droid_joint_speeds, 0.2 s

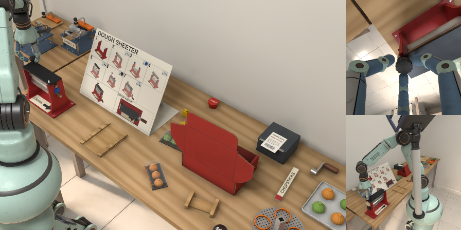R joints -42 13 111 -6 52 -157, 316 287 1033, -1 0 -100, -93 -38 1, 34, tips 0 -25 147, 22 12 146, -21 13 147. Torso joints 282. Base. Camera -561 -1027 2076, 60 41 -69, 56 -83 0

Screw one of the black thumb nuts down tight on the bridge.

[0.00, 0.00, 0.00, 0.00, 0.00, 0.00, 0.80, 0.000, 0.029, 0.001, -0.021, -0.010, 0.000, 0.023, -0.016, 0.000, 0.000, 0.000, 0.000, 0.00]
